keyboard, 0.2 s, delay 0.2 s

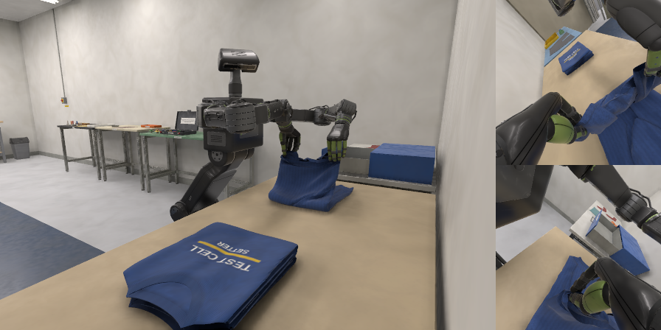R 168 206 1236, -2 100 0, 54 1 84, 0, tips 15 35 125, 21 48 125, 8 49 127, -13 47 122, -28 49 109. L 343 208 1131, -1 100 0, 54 1 84, 0, tips 15 -37 126, 21 -53 126, 3 -52 126, -13 -47 122, -27 -49 109. Base. Camera 1202, 0 21 98, 100 0 0

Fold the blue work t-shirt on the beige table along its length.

R> a2 s2 L> a1 s2 x1 B 0 -2 0.0
